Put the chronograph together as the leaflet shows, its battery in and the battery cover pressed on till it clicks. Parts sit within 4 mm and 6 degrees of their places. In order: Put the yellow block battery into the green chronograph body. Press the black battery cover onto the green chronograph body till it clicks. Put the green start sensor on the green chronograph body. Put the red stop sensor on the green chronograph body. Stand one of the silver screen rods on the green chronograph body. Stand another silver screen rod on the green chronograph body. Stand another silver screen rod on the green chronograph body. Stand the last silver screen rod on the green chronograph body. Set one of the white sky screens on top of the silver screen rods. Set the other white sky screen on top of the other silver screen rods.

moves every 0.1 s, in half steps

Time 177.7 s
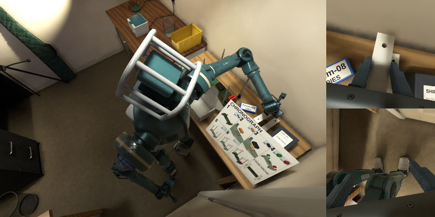C560 R479821264536589527452543423104e408727281 L640738366550582528547501412035e581667414

L507388491498522501500
L505388491499522498500
L500386496500522496500
L498386496500522494500
L494388500501524491500
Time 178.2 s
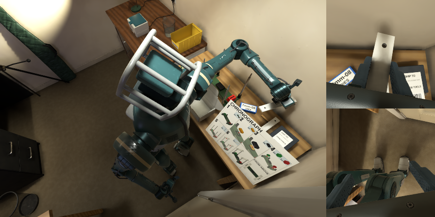C560 R479821264536589527452543423104e408727281 L641708365556581517529500404035e576661422

L492390501503524490500
L491406504503518492500
L493428503501514493500
L496460502502508495500
hold
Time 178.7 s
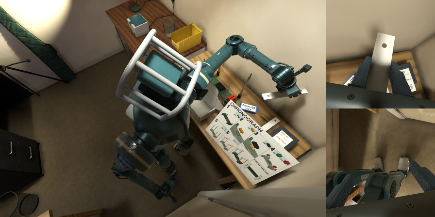C560 R479821264536589527452543423104e408727281 L639686365563577509513500401035e572658427

hold
hold
hold
hold
B498499504
B491496516
